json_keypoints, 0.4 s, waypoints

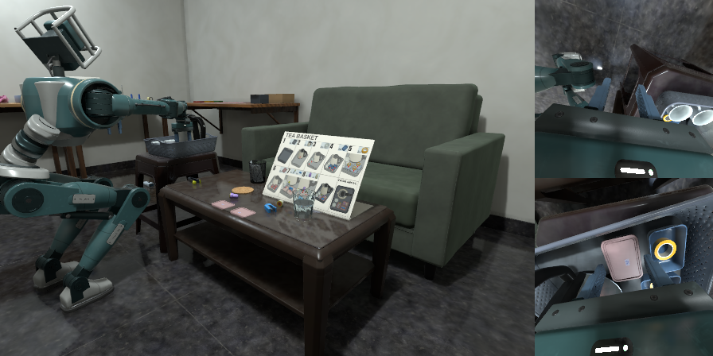R 595 -31 560, 0 0 -100, -99 12 0, 67. L 359 242 637, 0 0 -100, 99 -15 0, 45. Base. Camera -555 -1354 817, 81 53 -26, 55 -84 -1
{"right": {"points": [594.7, -30.5, 680.4, 638.6, -36.0, 560.6, 551.9, -25.3, 560.3]}, "left": {"points": [358.7, 241.4, 756.9, 390.9, 236.8, 636.9, 326.5, 246.3, 636.9]}, "base": [0.0, 0.0, 0.000]}

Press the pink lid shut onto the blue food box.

{"right": {"points": [594.7, -30.5, 680.6, 622.1, -34.2, 560.7, 568.3, -27.1, 560.5]}}
